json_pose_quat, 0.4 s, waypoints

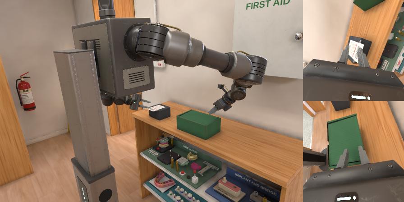R 583 -133 133, -2 71 -71, 100 3 0, 31. L 423 274 123, 87 -32 -39, -42 -6 -90, 26. Base. Camera -375 -799 582, 58 75 -31, 78 -63 -7
{"right": {"position": [0.583, -0.133, 0.133], "rotation": [0.275, -0.643, -0.664, -0.265], "gripper": 0.031}, "left": {"position": [0.423, 0.274, 0.123], "rotation": [0.270, -0.543, 0.632, -0.483], "gripper": 0.026}, "base": [0.000, 0.000, 0.000]}

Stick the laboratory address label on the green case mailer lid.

{"right": {"position": [0.583, -0.133, 0.132], "rotation": [0.274, -0.643, -0.664, -0.265], "gripper": 0.026}, "left": {"position": [0.404, 0.291, 0.087], "rotation": [0.379, -0.480, 0.596, -0.520]}}
